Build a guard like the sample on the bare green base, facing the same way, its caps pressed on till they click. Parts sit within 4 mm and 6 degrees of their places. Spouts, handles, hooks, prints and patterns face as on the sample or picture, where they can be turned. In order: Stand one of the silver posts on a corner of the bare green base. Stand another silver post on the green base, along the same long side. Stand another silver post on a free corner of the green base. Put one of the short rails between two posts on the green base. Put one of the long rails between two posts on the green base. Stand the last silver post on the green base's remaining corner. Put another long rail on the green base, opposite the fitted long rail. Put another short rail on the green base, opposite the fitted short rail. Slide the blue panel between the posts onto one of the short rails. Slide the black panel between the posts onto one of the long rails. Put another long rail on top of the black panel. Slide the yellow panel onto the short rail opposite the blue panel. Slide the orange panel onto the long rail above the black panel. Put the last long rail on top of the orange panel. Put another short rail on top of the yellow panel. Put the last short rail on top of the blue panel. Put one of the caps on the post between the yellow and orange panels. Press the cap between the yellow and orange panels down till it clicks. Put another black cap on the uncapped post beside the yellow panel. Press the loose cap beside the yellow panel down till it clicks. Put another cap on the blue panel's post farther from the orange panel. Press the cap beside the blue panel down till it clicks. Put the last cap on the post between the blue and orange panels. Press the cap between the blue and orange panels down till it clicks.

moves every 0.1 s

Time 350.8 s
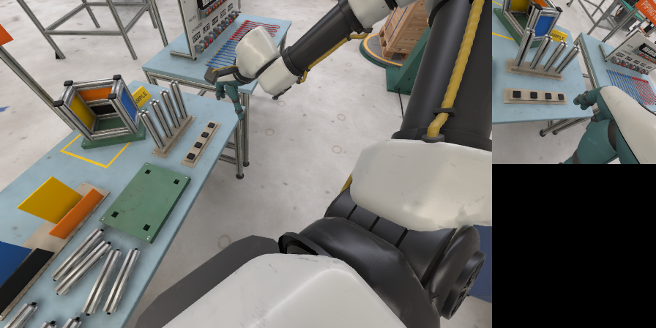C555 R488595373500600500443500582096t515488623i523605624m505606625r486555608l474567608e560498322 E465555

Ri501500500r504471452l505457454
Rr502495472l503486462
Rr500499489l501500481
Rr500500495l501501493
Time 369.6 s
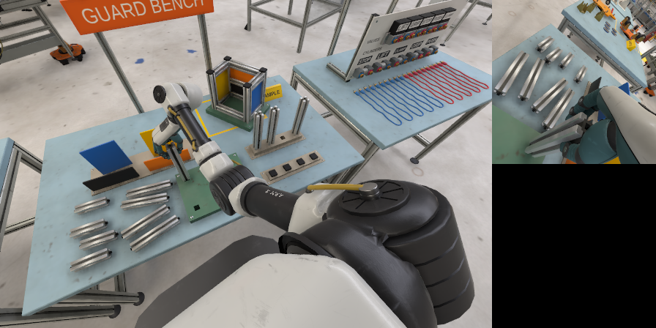C555 R435635358500600500410500457023t515527624i523565626m507565625r490543556l478542551e493602303 E465555

R501507500500499500500
R501507500499499500500
R500503499
hold
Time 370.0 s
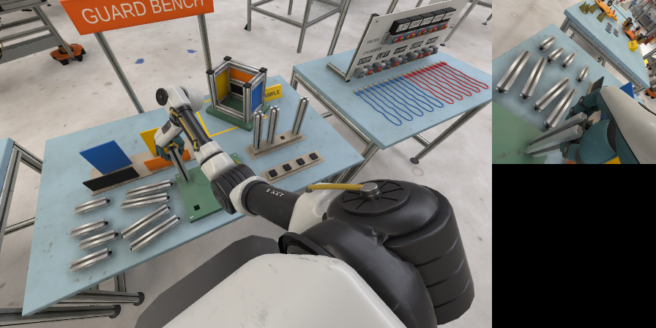C555 R435638358499600499410499456023t515527624i523565625m507565625r490543556l478542551e493602304 E465555

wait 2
Rt501511498i500494499m499494498
R500499499t500502500i500499500m500499500
Rt500498500i500502500m500502500
Rt500497500i499504500m500504500
Rt500493500i500509500m500509500r500499501l500499501
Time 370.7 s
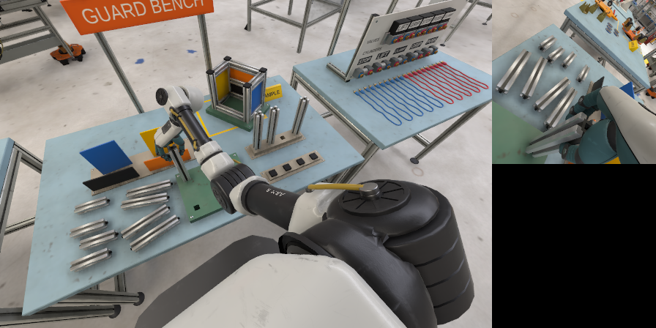C555 R435638358499600499410499456028t515524624i523568626m506567626r490543556l478542551e493602305 E465555

Rt500488500i500512500m500512500r500497503l500500503
Rt500492500i500509500r500498506l500499504
Rm500504500r500499504l501497504
Ri500501500r500500503l501498504
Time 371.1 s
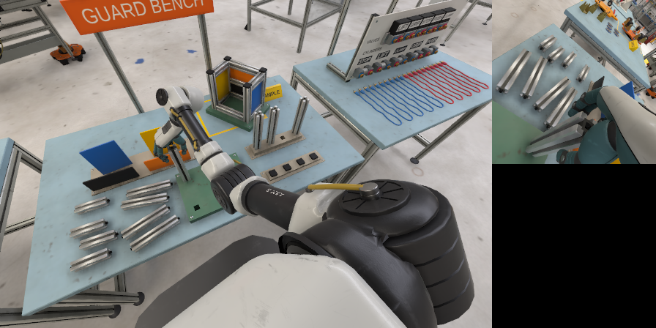C555 R435638358499600499410499456049t515515624i523579626m506579626r490540561l478540555e493602304 E465555

R500495498r500500502l501499504
R500491498r500500502
R499484498t500501500r500500502
R499477498r500500502l500500501
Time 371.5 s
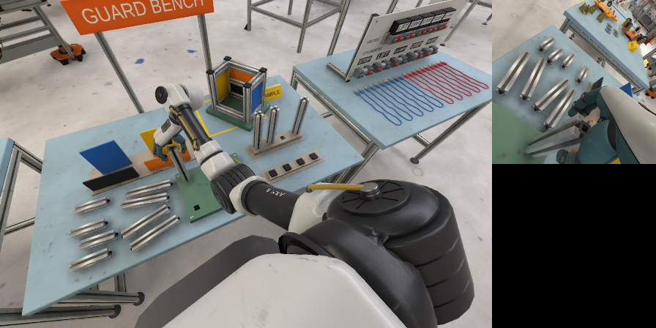C555 R435636358499600499410499456049t515514624i523579626m506579626r490540563l479539559e493602305 E465555

R499472499r500500502
R500470499
R502472500500501500500
R505477501500503500500
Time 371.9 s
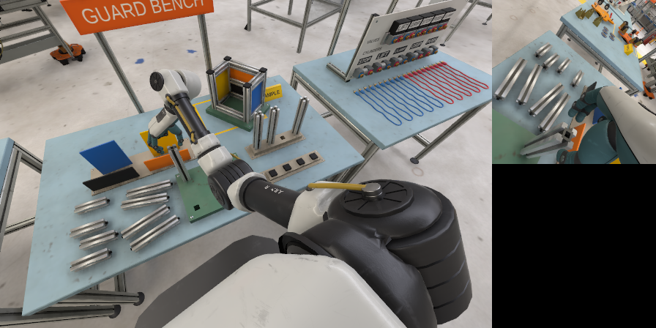C555 R435625358499600499410499456049t515515624i523579626m506579626r491540565l479539560e492600306 E465555

R512486505500506500500
R520493510500509500500
R529497515500513500500
R535498518500517500500
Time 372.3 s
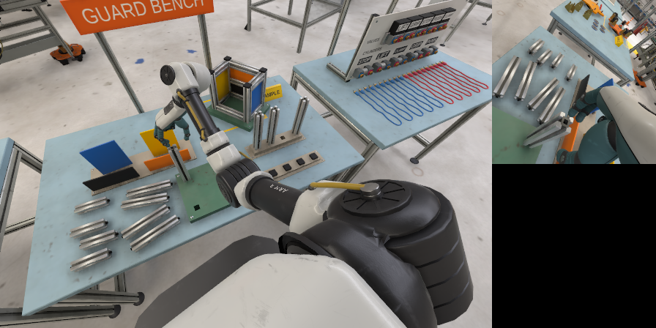C555 R443621363499600500405499468049t515515624i523579626m506579626r491540566l479539560e498602308 E465555

R538498520500519500500
R538499519500519500500
R538499520500519499500
R539499520500519499500
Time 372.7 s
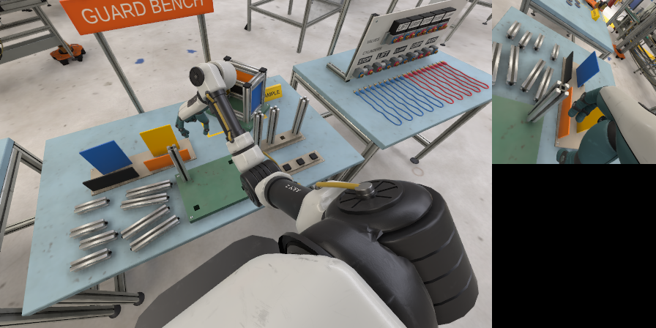C555 R458621371499600500400499494049t515515624i523579626m506579626r491540566l479539560e512607311 E465555

R539498521500519500500
R539499520500519500500
R539498520500519500500
R538498520500519500500
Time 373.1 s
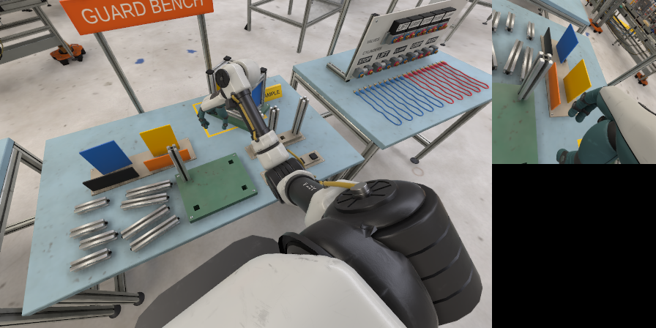C555 R474621380499600499402499521049t515515624i523579626m506579626r491540566l479539560e529608313 E465555

R538498521500519499500
R538499520500519499500
R538498520501519500500
R539498520501519500500
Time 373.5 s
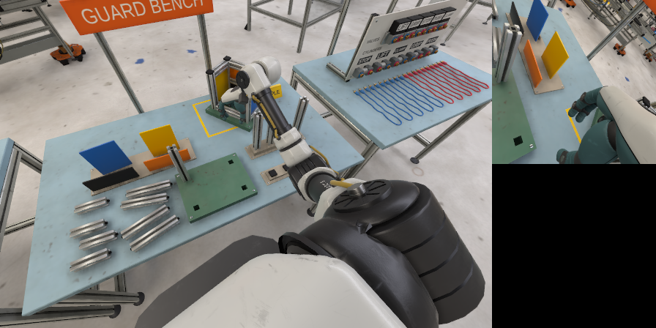C555 R490621389499600499411500547049t515515624i523579626m506579626r491540566l479539560e543606314 E465555

R539498521500519500500
R539499521500519499500
R539499520500519499500
R539498520500519499500
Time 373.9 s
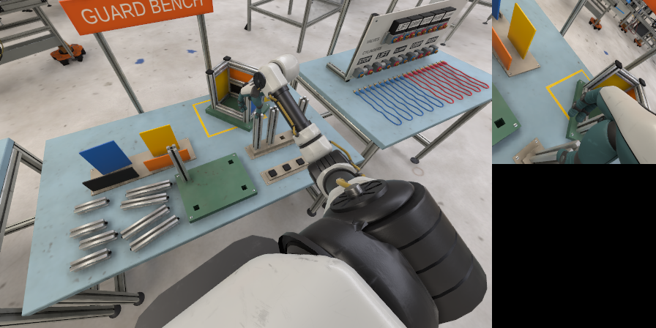C555 R506621397500600499427500568049t515515624i523579626m506579626r491540566l479539560e555602315 E465555

R539498521500519500500
R538498520501519500500
R535498518501517499500
R530498516500515499500
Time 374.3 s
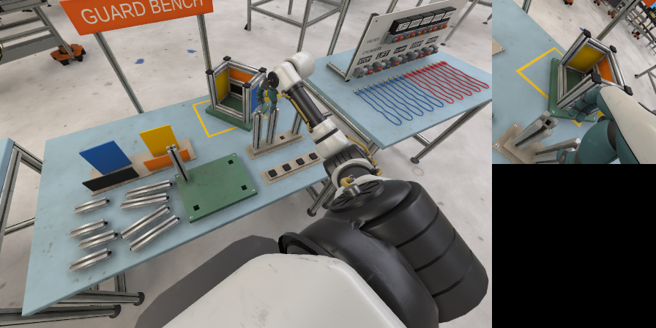C555 R522621406500600499447500585049t515515624i523579626m506579626r491540566l479539560e564598316 E465555

R522498512500511499500
R514498507501508500500
R508498503501504500500
hold
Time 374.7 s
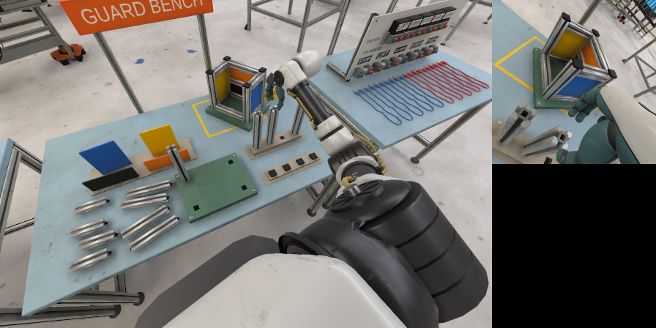C555 R528621410500600500458500591049t515515624i523579626m506579626r491540566l479539560e566596316 E465555

hold
hold
R499503498
R498510498
